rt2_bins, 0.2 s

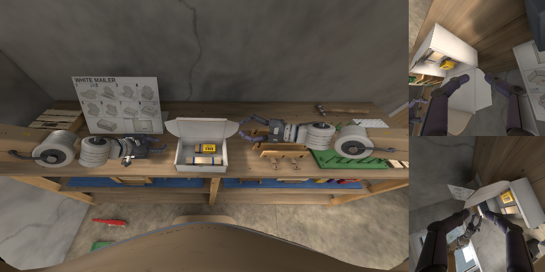R 446 -149 211, 44 83 -35, -40 -16 -90, 27, tips 0 -22 146, 0 21 146. L 426 191 134, 58 -48 -66, 64 77 0, 28, tips 0 23 146, 0 -22 146. Base. Head 0 52. Camera 93 0 617, 61 0 -79, 0 -100 0

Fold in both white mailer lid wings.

0 131 119 121 138 165 111 200 128 128 128 128 128 128 135 131 132 125 126 114 199 128 128 128 128 128 128 128 128 128 128 128
